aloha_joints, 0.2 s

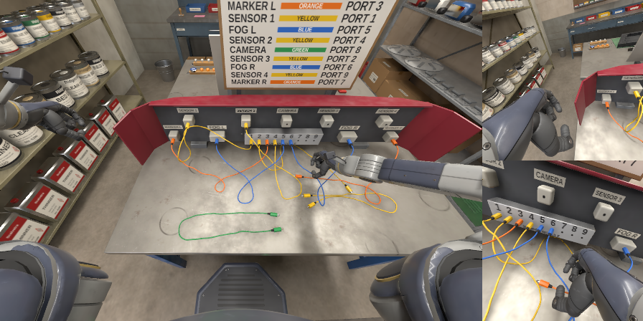R joints 66 98 -131 99 -136 11 -89, 500 -288 868, 6 37 -93, 99 -16 -1, 15, tips 17 26 106, 17 68 108, 6 43 74, -10 40 66, -21 39 59. L joints 84 73 -53 97 -109 85 -142, 473 446 1104, 19 -32 -93, -87 -50 0, 15, tips 18 -26 106, 17 -69 107, 6 -44 74, -10 -41 66, -22 -40 59. Torso joints 581. Base. Head 0 52. Camera 108 0 1435, 61 0 -79, 0 -100 0
[1.470, 1.281, -0.920, 1.691, -1.905, 1.490, -2.477, 0.16, 0.018, -0.026, 0.106, 0.017, -0.069, 0.107, 0.006, -0.044, 0.074, -0.010, -0.041, 0.066, -0.022, -0.040, 0.059, 1.154, 1.707, -2.282, 1.730, -2.371, 0.192, -1.558, 0.15, 0.017, 0.026, 0.106, 0.017, 0.068, 0.108, 0.006, 0.043, 0.074, -0.010, 0.040, 0.066, -0.021, 0.039, 0.059, 0.581, 0.000, 0.000, 0.000, -0.002, 0.908]

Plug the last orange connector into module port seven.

[1.471, 1.283, -0.919, 1.692, -1.904, 1.491, -2.477, 0.16, 0.018, -0.026, 0.106, 0.017, -0.069, 0.108, 0.006, -0.044, 0.074, -0.010, -0.041, 0.066, -0.021, -0.040, 0.059, 1.157, 1.652, -2.294, 1.685, -2.382, 0.167, -1.607, 0.16, 0.017, 0.026, 0.106, 0.018, 0.068, 0.108, 0.006, 0.043, 0.074, -0.010, 0.040, 0.066, -0.021, 0.040, 0.059, 0.580, 0.000, 0.000, 0.000, -0.005, 0.907]
